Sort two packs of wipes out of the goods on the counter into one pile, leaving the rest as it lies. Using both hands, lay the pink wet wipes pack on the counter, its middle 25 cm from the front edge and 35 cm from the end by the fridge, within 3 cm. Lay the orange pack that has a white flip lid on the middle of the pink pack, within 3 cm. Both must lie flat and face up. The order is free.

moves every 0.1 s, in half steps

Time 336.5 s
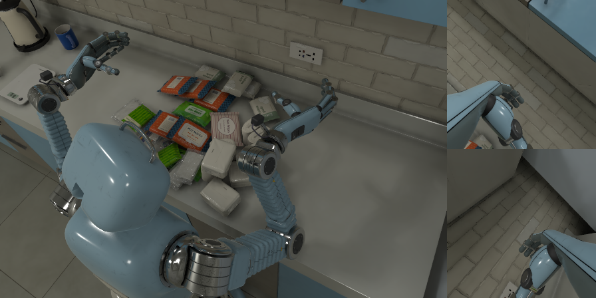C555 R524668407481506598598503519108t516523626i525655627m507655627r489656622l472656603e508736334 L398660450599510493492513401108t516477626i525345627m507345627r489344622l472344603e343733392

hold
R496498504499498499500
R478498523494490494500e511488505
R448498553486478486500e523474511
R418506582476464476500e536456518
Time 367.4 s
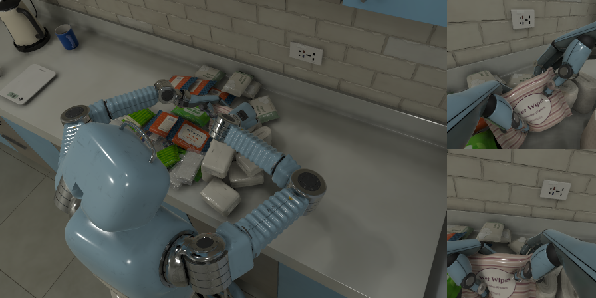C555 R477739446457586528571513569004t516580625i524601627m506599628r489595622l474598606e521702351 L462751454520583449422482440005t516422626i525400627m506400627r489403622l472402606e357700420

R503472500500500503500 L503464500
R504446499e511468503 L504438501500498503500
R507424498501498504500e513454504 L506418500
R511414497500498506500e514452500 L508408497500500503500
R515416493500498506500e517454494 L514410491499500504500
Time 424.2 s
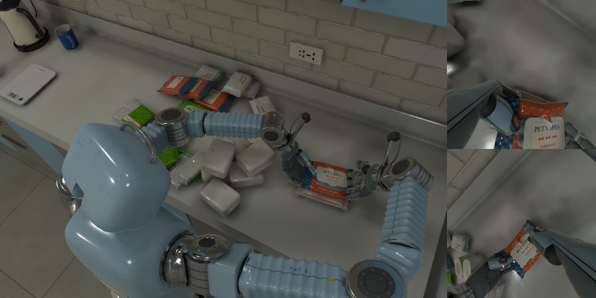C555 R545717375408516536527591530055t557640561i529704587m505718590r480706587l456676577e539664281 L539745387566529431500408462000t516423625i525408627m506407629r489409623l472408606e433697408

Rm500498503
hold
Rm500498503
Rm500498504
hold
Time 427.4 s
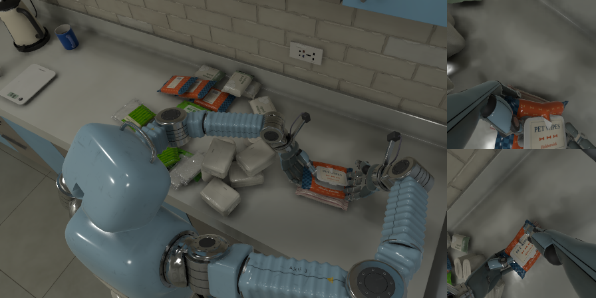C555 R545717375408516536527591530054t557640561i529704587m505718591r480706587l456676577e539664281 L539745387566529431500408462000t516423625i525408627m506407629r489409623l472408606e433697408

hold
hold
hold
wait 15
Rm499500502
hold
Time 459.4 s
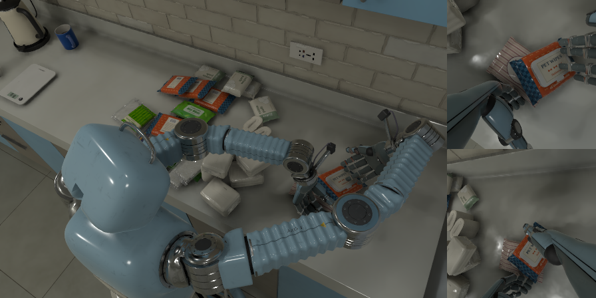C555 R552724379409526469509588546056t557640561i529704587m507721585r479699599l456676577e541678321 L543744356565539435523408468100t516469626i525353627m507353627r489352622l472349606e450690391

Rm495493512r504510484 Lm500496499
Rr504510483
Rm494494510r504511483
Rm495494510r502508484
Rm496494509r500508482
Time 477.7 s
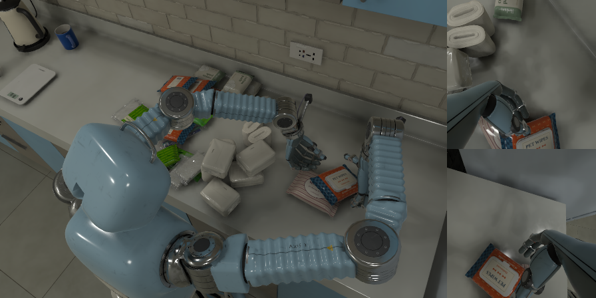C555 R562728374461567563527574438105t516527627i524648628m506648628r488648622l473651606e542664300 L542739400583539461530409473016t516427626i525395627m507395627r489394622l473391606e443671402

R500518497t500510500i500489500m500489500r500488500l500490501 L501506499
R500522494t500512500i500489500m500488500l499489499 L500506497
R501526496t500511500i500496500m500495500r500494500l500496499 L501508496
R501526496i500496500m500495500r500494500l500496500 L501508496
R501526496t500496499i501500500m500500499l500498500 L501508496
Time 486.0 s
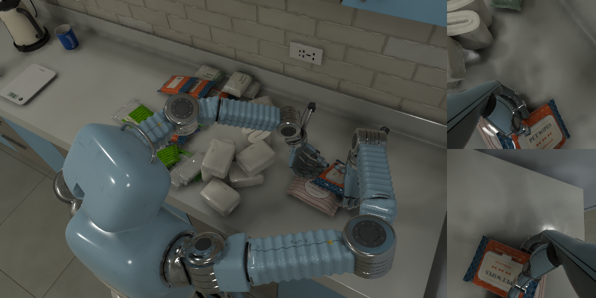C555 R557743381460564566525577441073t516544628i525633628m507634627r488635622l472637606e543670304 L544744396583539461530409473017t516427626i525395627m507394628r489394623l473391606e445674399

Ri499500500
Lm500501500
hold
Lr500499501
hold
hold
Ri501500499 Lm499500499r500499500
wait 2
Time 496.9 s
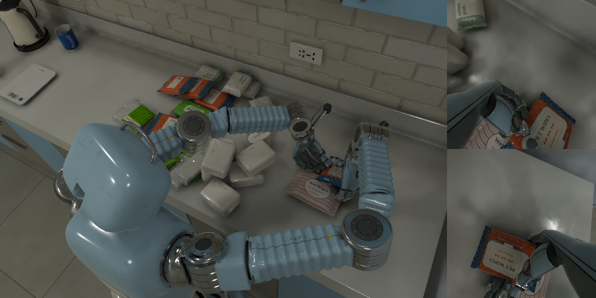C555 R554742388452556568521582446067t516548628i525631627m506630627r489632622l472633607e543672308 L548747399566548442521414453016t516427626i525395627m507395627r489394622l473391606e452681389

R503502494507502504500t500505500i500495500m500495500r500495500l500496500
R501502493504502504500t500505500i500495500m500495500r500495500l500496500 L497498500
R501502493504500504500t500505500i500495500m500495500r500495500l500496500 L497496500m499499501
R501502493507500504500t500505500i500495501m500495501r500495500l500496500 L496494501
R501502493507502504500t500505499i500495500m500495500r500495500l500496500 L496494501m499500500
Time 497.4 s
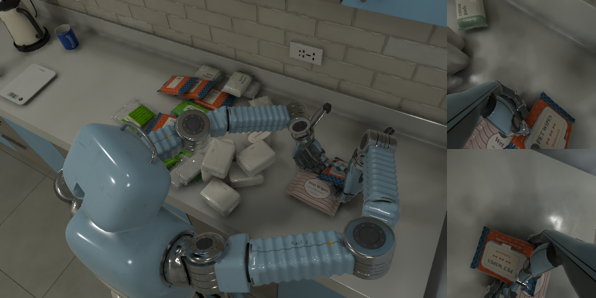C555 R555743386451550571516586451054t516555628i525626627m506623627r489624622l472627606e543672304 L547746399566548442521414453016t516427626i525395627m506394628r489394622l473391606e452680390

R501504493507502504500t500504499i500495500m500495500r500495500l500495500 L496494501
R500504494507502504500t500505500i500495500m500495500r500495500l500495500 L494494500
R500504494504500504500t500505499i500495500m500495500r500495500l500495500 L494494500
R500504494504500504500t500505499i500495500m500495500r500495500l500495500 L494494500
R500502494507502504500t500504499i500495500m500495500r500495500l500495500 L496494501
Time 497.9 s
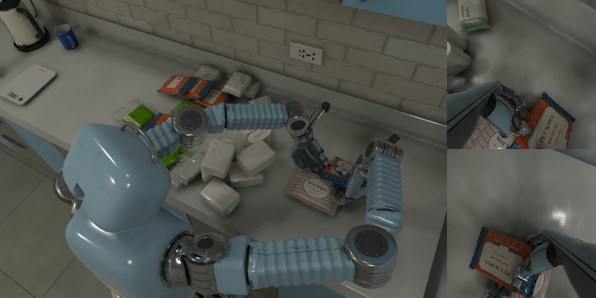C555 R555744385450544575512589456038t516564627i525620627m506615627r489616622l472620606e543673300 L546745399566548442521414453016t516427626i525395627m506395627r489394622l473391606e450678392

R500502494507502504500t500505499i500495500m500495500r500495500l500495500 L496494501
R500504494504502504500t500505502i500495500m500495500r500495500l500495500 L496494499
R500504494504502504500t500505500i500495500m500495500r500495500l500495500 L497494500
Rt500501501i500495500m500495500r500495500l500495500
Rt500498498i500495499m500495500r500495500l500495500
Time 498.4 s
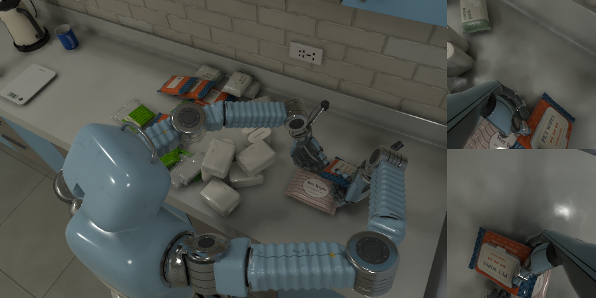C555 R555744384450539577508591460026t516569628i525614628m506608627r489609622l472612606e543674297 L546744399566548442521414453016t516427626i525395627m506395627r489394622l473391606e450677393

Ri500495500m500495500r500495500l500495500
Ri500495500m500495500r500495500l500495500
Rt500499500i500495500m500495500r500495500l500495500
Ri500494500m500495500r500495500l501495500
Rm500495499r500495500l501495500
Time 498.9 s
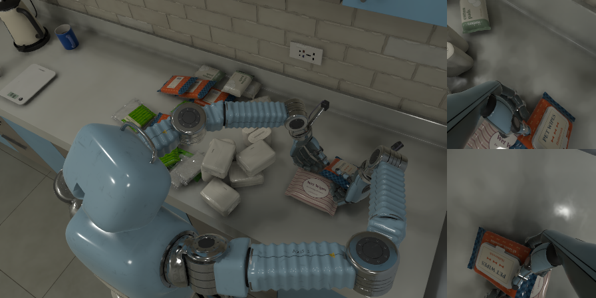C555 R555744384450539577508591460023t516566628i525609628m506602628r489601622l472604606e543674297 L546744399566548442521414453016t516427626i525395627m506395627r489394622l473391606e450678393

Ri499494500m500495500r500495500l500495500
Ri499494500m500495500r500495500l500495500
R497498500i500494499m500495500r500495500l500495500
Ri500494499m500494499r500495500l500495500
Ri500494499m500494499r500496500l500495500
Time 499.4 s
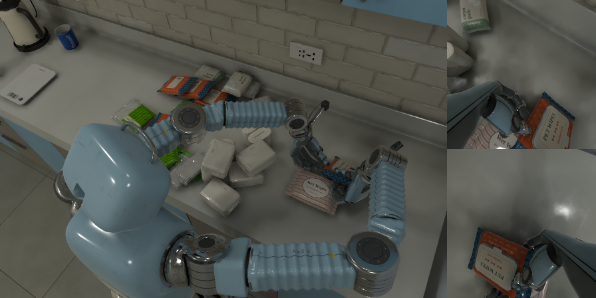C555 R555744384450539577508591460019t516564627i525602628m507596628r489593622l472596606e543674297 L546744399566548442521414453016t516427626i525395627m506395627r489394622l473391606e450678393

Ri500494500m500494500
Ri500494500m500495500
Ri500494500
Rt500505501i499498499m500498499
Rt500511499i499497499m499497499
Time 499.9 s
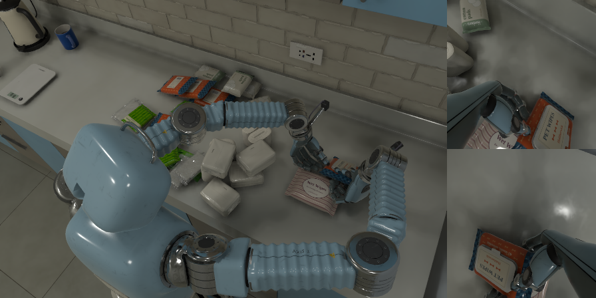C555 R555744384450539577508591460015t516563628i526597628m507592628r489591622l472593606e543674297 L546744399566548442521414453016t516427626i525395627m506395627r489394622l473391606e450678393

Rt500513497
hold
hold
hold
Rm500496498
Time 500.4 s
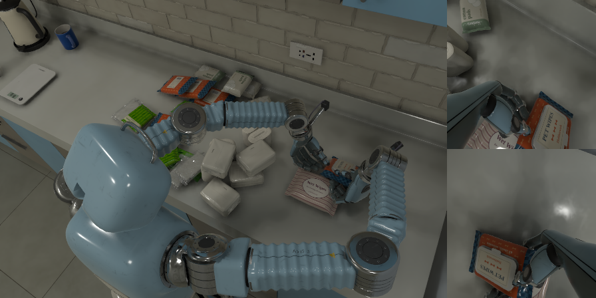C555 R555744384450539577508591460008t516571626i525598628m506593629r489591622l472593606e543674297 L546744399566548442521414453016t516427626i525395627m506395627r489394622l473391606e450678393

Rt500506498i499495498
Rt501507498
Rt501508498i499494498 L494496497501502501500t500505503i500489500m501489500r500490500l500490500
Rm500495498 L486492495504504501500t499517502i500486500m501486500r500487500l500488499
L477486489506510500500t500512501i500488500r500488500l500489500e478468529
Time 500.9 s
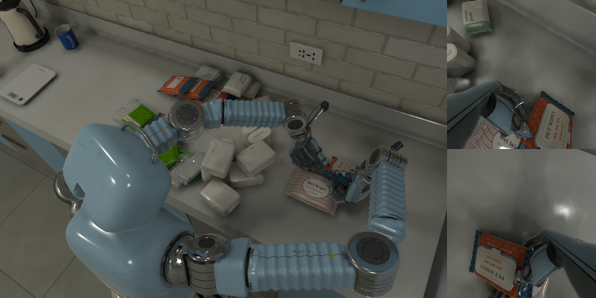C555 R555744384450539577508591460006t517572627i525597628m507593628r489591622l472593606e543674297 L544743398565549442520415451037t516437629i525384627m507384628r489384623l473381606e449676395

Rt500507497 L467482482508514500500t500508499m500495500l500494500
L464482476510518501500t500500499
L473490468510520501500t500499498l500499500
R500498500 L484494462510520501500t500498498
R501494501 L489498459510518501500t500500499
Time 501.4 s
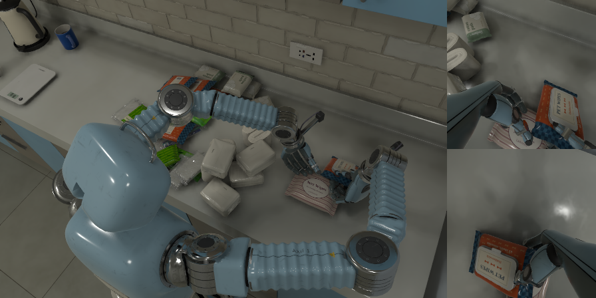C555 R555744384450539577508591460005t516573626i525597628m507593628r489591622l472593606e543674297 L537740390554556437511421440044t516441628i525381627m507381628r489380622l473377606e443667401

R500490503 L491498461510518501500
R500490503 L492498459510518501500
R501490504 L494498460510518501500
R501490504 L495500462510518501500e508482486
R500488503 L497506469508514500500
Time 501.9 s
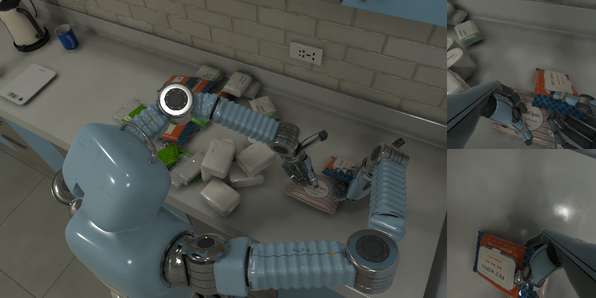C555 R556742384450539577508591460005t517573626i525597628m507593628r489591622l472593606e543673298 L535741379543562435501427431043t516441627i525381627m507381628r489380622l473377606e444663399

R500488503 L500512480
R501490504 L501514490500504500500
L500514497500502500500
L503512500
L508506500
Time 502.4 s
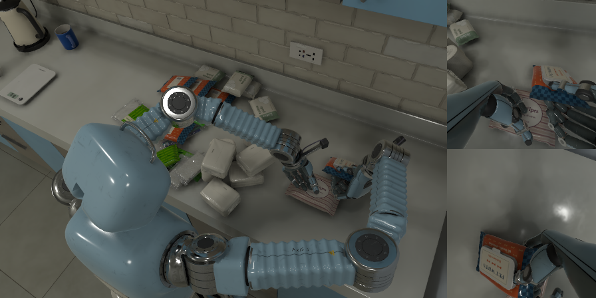C555 R556741385450539577508591460005t517573626i525597628m507593628r489591622l472593606e543673299 L535744377541563435499428430043t516441627i525381627m507382627r489381622l473377606e446664397

L513502501m500499500
L516502504m500498500
L516502504
L514502503
L514502503r500499500
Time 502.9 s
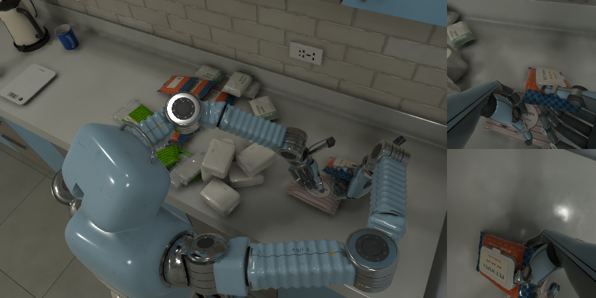C555 R556741385450539577508591460005t517573626i525597628m507593628r489591622l472593606e543673299 L540744378541563435499428430043t516441627i525381627m507381627r489381622l473377606e449666394

L517504503
L517504503r499498500
L516502504
L511502503
Lm499498500
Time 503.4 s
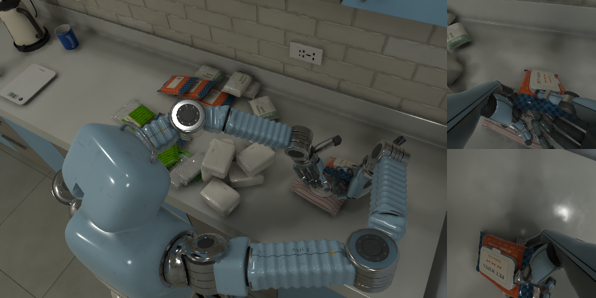C555 R556741385450539577508591460005t517573626i525597628m507593628r489591622l472593606e543673299 L543744379541564435500428430043t516441627i525381627m507381627r488380622l473377606e451669391

hold
Lr500499500
Lm500498500
L496498501t500490500i500511500m501510500r501510500l500510500
L489488506t500488500i500512500m501512500r501512500l500512500
L480476514t500489499i500512500m500512500r500512500l500512500
L469462526t500494499i500505500m500505500r500505500l500505500
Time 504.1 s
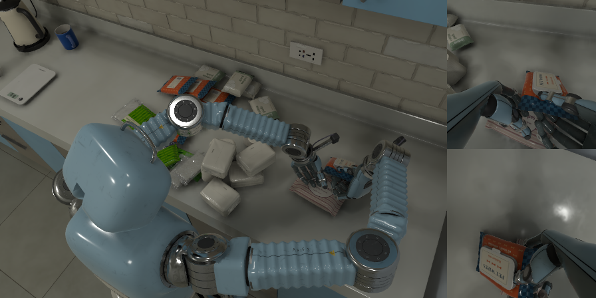C555 R556741385450539577508591460005t517573626i525597628m507593628r489591622l472593606e543673299 L541741381542563435499428430022t516430627i525393627m507392627r489391622l472389606e449667394

R497498500501500499500 L462454533t500499501i500500499m500499500r500505500l500505500
L461454537t501497499i500501500m500499500r500505500l500504500e460460536
R496494499e500492497 L464454543t500499500m500501500r500501500l500501500e464464532
R490488499503500500500 L470456549t500501499i500503500l500498500e466476529
R483482497504502499500 L477460547t500499500i500504499m500503499l500498500e472484523
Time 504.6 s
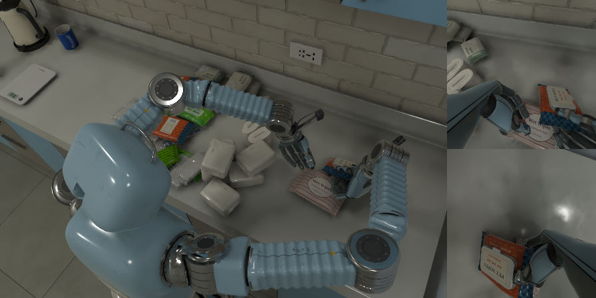C555 R555740385450538578509592461005t517573626i525597628m507593628r489591622l472593606e543672298 L532729392542563435499428430016t516426627i525395627m506394627r489395622l472392606e439657403

R479482496 L481470537t500501499i500499500m500501500r500499500e479486516
R477478498503504497500 L489480523
R476482496503504497500 L495492511i500498501
R474484495504504499500 Lt500501500
R473490493504504499500
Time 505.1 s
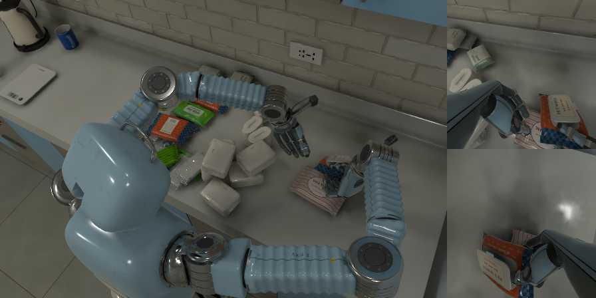C555 R549735384454537581509592463005t517573626i525597628m507593628r489591622l472593606e542668292 L530725398541563434499428431016t516427626i525395628m506395627r489395622l472392606e435655406

R470496493504502499500 L499500499
R470500493504502499500
R474506492504504499500
R479510488503502497500
R483512486503500497500
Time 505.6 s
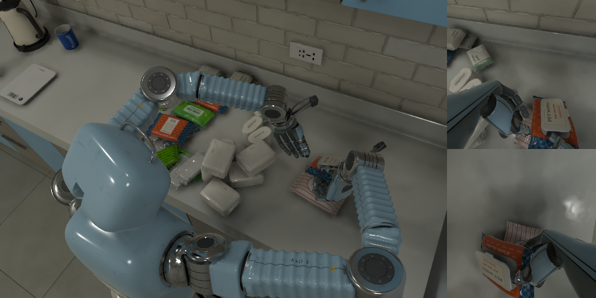C555 R542736382457535583510593466005t517573626i525597628m507593628r489591622l472593606e541666287 L530725398541563434499428431016t516427626i525395628m506395627r489395622l472392606e436655406

R486514483504500499500
R487514485
R488514486503500497500
R488514486501500496500
R488514486500500497500
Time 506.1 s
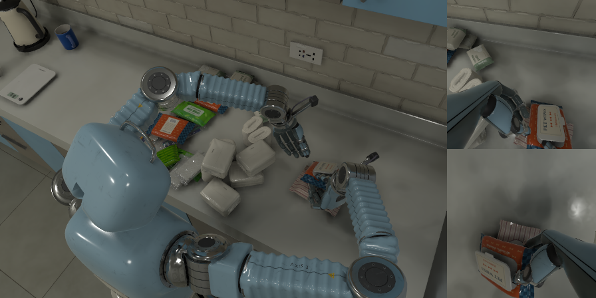C555 R539740379458534584512594468005t517573626i525597628m507593628r489591622l472593606e540665283 L530725398541563434499428431016t516427626i525395628m506395627r489395622l472392606e436655406

R491512489500500497500
R490512490499500496500
R493510493
R496504496
hold
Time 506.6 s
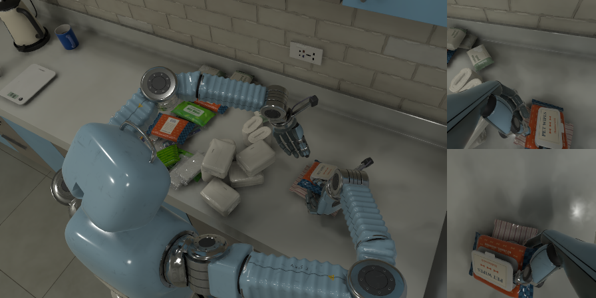C555 R537743376459536584514593467005t517573626i525596628m507593628r489591622l472593606e539665281 L530725398542563434499428431016t516427626i525395628m506395627r489395622l472392606e436655406

hold
hold
R500498500501500499500
hold
R499500499
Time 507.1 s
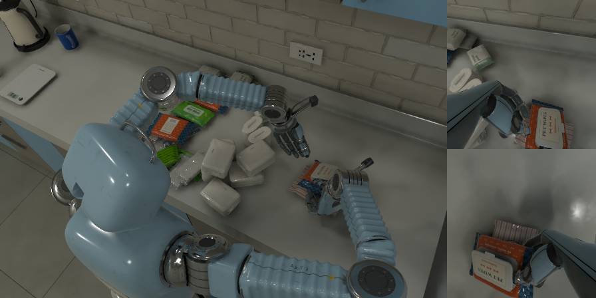C555 R537743376459535584515594468005t517573626i525596628m507593628r489591622l472593606e539665281 L530725398542563434499428431016t516427626i525395628m506395627r489395622l472392606e435655406

hold
hold
hold
R499498499501500499500 L504500496
R497498497503500497500 L511502491
R497500494504500496500 L522506486
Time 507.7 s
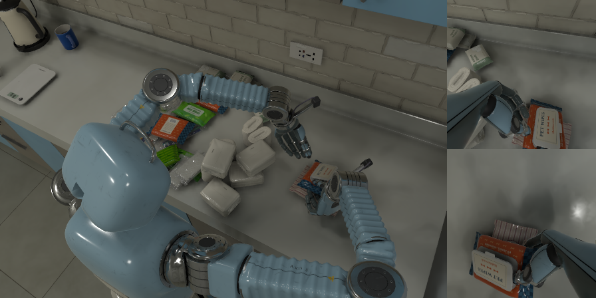C555 R537743376459535584516594469005t517573626i525596628m507593628r489591622l472593606e539665280 L531725396541563434499428431016t516427626i525395628m506395627r489395622l472392606e437656405

R497500492507500493500 L529508481
R497498489508502491500 L534508480
R494500489507500493500 L534508480
R494502492506500494500 L534510480
R496502493 L532510481
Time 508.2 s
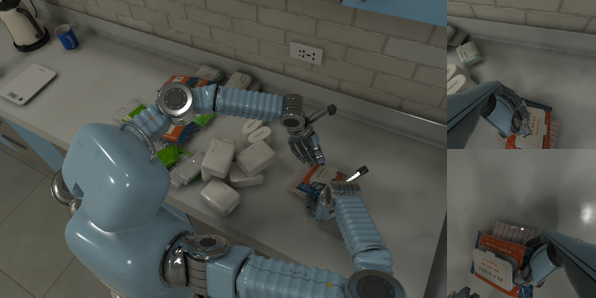C555 R536744374462532587522594475005t517573626i525596628m507593628r489591622l472593606e537663276 L541728391541563434499428431016t516427626i525395628m506395627r489395622l472392606e445661397

R497502494500500497500 L529510481
R497504494499502496500 L525510483
R496504496499502496500 L521510484
R497504497 L517510486
R497504497497500497500 L513510487
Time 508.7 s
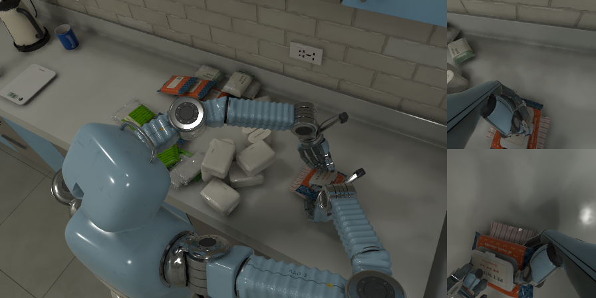C555 R536745373463534587524593473005t517573626i525596628m507593628r489591622l472593606e537663276 L547731386541563434499428431016t516427626i525395628m506395627r489395622l472392606e452666389

R497504497 L510508490
hold
hold
hold
hold
L498500493501498499500
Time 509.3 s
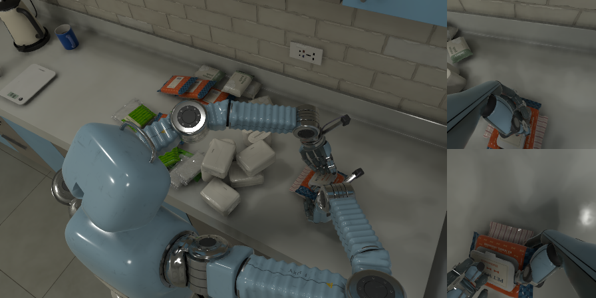C555 R536746372464535586525593473005t516573626i525596628m507593628r489591622l472593606e537663276 L548732386542563434499428431016t516427626i525395628m506395627r489395622l472392606e453667387

L500502486506498497500
L501504482508498497500
L501506482506496497500
L500508489
L499508496501500499500
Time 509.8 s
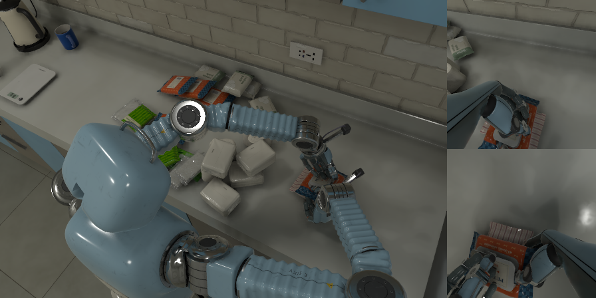C555 R536746372464535586525593473005t516573626i525596628m507593628r489591622l472593606e537663276 L549733382545565438499431427016t516427626i525395628m506395627r489395622l472392606e453666387

hold
hold
hold
hold
hold
Rt500505499i499497499m499497499r500501501l500502500
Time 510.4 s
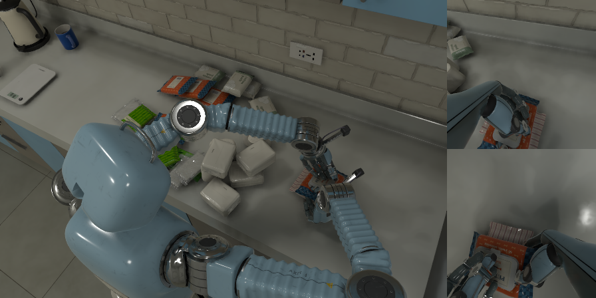C555 R536746372464535586525593473005t516573626i525596628m507593628r489591622l472593606e537663276 L549734382545565438499432427016t516427626i525395628m506395627r489395622l472392606e453666387

Rt500502499i499502499m500504499r500508501l500508500
Rt500499500i500508499m500512499r500515500l500515500
Rt500498500i500509499m500512499r500514500l500513500
Rt500498501i500507500m499510500r500510499l500510499
Rt500498501i500505500m499507500
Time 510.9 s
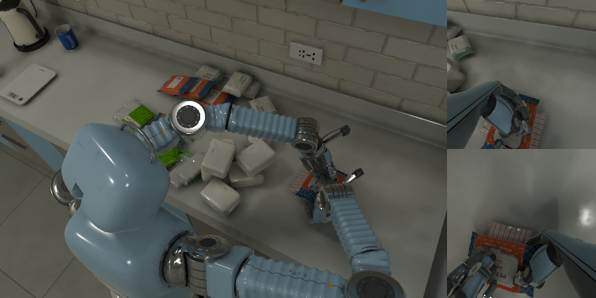C555 R535745372464535586525593473018t515571626i525606627m507606627r489606623l472608606e537663276 L549734381545565439499432427016t516427626i525395628m506395627r489395622l472392606e453666387

R500502500m500505500r500502500
R497502497t501499500
R496500493t502500500 L500502500
R494498492t502501500
R493498490i499500500m500499500 L499502499
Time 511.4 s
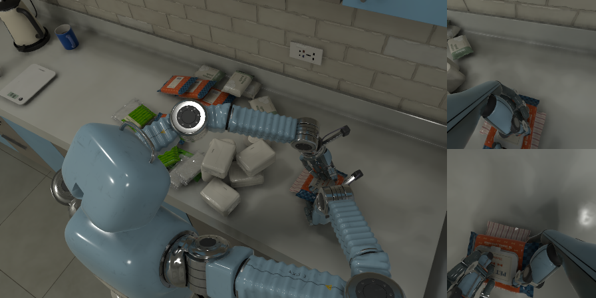C555 R535745371464535586525593473025t516569627i525609627m507610627r489608622l472610606e536662275 L549734382545565438499432427016t516427626i525395628m506395627r489395622l472392606e453666387

R494498489t501501500m500497500 L499504499
R491500486i500499500 L499506499503500500500e503494494
R488500483t501507497i500498499 L500506497
R487500479t500504501i500499500r500496500l500496500 L501504496
R484502476t499505501i500498500 L500504497
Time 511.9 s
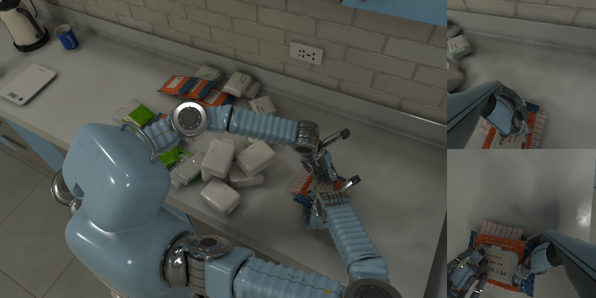C555 R532745367464535586525593473021t517571627i525609627m506608627r489607623l472610606e535660271 L549736381545566439499432426016t516427626i525395628m506395627r489395622l472392606e454666386

R487504473 L499504499
R488506472t500506497i500492499m500494499r500494500l501494500 L500504500
R490506470t501508497m500494500r500493500 L500504500
R491504475l500495500 L499504499
R493502482t501504499 L499504499
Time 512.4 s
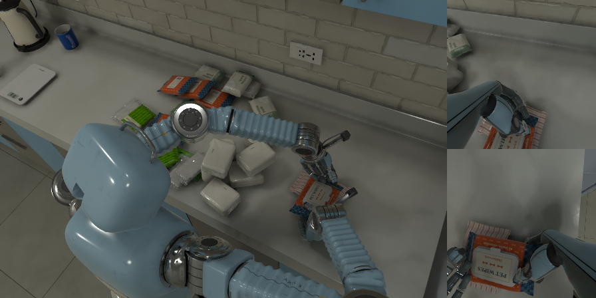C555 R529747359464535586525593473013t516575627i525605627m507604628r489598623l473602606e531656267 L549737380545566439499432426016t516427626i525395628m506395627r489395622l472392606e454667386

Rt501503499 L500504500
Ri500497500 L501504499
Rt501502500
Ri500498500
hold
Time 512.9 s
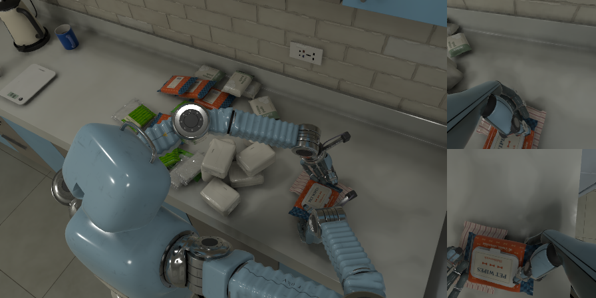C555 R529747358464535586525593473013t516575627i525605628m507603628r489598622l472601606e531656266 L549738380545566439499433426016t516427626i525395628m506395627r489395622l472392606e454667385

Rt501502499
hold
hold
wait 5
Rm500499499
hold
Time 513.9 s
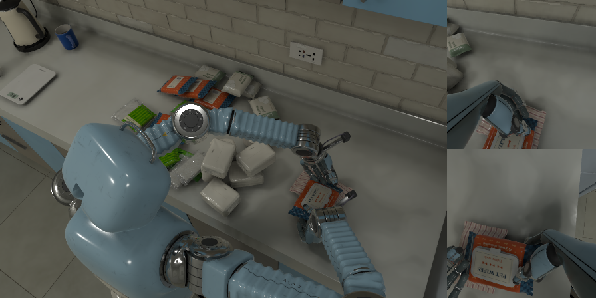C555 R528747358464535586525593473013t516575627i525605628m507603628r489598622l472601606e531656266 L549738380545566439499433426016t516427626i525395628m506395627r489395622l472392606e454667385

L499492504
Rm500499500 L499482510
L499476513
L499474513
R503498506t500502500 L502480510
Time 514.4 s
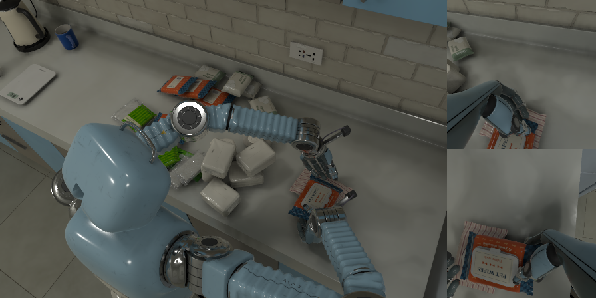C555 R528747358464535586525593473013t516575627i525605628m507604627r489598622l472601606e531656266 L549734383545566439499432426016t516427626i525395628m506395627r489395622l472392606e453665386

R506498514
R509496522 L500500500501500501500
R512494525
R512494525
R510496527
